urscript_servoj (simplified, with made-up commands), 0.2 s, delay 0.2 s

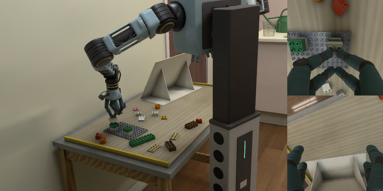R joints 71 82 -84 130 79 -82 -41, 353 -298 1048, 0 0 -100, 0 100 0, 112, tips 19 -66 131, 19 66 131, -19 66 131, -19 -66 131. L joints 44 61 -80 100 -119 64 57, 397 295 864, 0 0 -100, 97 23 0, 5, tips 19 10 131, 19 -12 131, -19 -7 130, -19 7 130. Torso joints 850. Base. Camera -916 1060 1465, 77 -55 -32, -60 -79 -7
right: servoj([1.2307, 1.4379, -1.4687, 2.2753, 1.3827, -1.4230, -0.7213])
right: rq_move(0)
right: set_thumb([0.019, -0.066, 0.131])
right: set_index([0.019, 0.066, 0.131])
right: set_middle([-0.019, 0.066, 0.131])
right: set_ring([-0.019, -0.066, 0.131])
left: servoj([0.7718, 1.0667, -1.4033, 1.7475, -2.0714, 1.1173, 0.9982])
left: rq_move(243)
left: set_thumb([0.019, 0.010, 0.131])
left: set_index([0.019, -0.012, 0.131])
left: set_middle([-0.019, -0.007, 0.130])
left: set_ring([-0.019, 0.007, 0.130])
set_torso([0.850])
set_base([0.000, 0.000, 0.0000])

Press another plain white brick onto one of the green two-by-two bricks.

left: servoj([0.7600, 1.0447, -1.4102, 1.7202, -2.0849, 1.1011, 1.0011])
left: rq_move(255)
left: set_thumb([0.019, 0.007, 0.130])
left: set_index([0.019, -0.007, 0.129])
left: set_middle([-0.019, -0.006, 0.129])
left: set_ring([-0.019, 0.005, 0.129])
